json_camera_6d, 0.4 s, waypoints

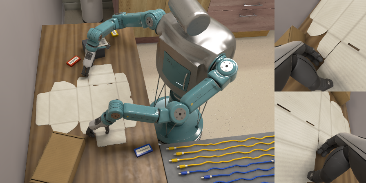R -289 -129 1530, -18 46 87, -33 80 -49, 52, tips 15 13 124, 20 79 125, 4 80 125. L -185 206 1275, 7 65 76, 99 -11 1, 53, tips 15 -13 125, 21 -82 126, 4 -80 125. Base. Camera 1940, 6 -62 -79
{"right": {"position": [-0.289, -0.129, 1.530], "rotation": [0.926, 0.378, -0.004, -0.331, 0.804, -0.495], "gripper": 0.052, "thumb": [0.015, 0.013, 0.124], "index": [0.020, 0.079, 0.125], "middle": [0.004, 0.080, 0.125]}, "left": {"position": [-0.185, 0.206, 1.275], "rotation": [-0.091, -0.755, 0.649, 0.993, -0.114, 0.006], "gripper": 0.053, "thumb": [0.015, -0.013, 0.125], "index": [0.021, -0.082, 0.126], "middle": [0.004, -0.080, 0.125]}, "base": [0.000, 0.000, 0.000]}

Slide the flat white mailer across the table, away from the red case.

{"right": {"position": [-0.288, -0.127, 1.533], "rotation": [0.929, 0.370, -0.003, -0.324, 0.811, -0.487], "gripper": 0.053, "thumb": [0.015, 0.013, 0.124], "index": [0.023, 0.082, 0.126], "middle": [0.004, 0.080, 0.125]}, "left": {"position": [-0.184, 0.209, 1.281], "rotation": [-0.090, -0.754, 0.651, 0.992, -0.123, -0.005], "gripper": 0.052, "thumb": [0.015, -0.013, 0.125], "index": [0.021, -0.079, 0.126], "middle": [0.004, -0.080, 0.125]}, "base": [-0.025, 0.020, -0.012]}
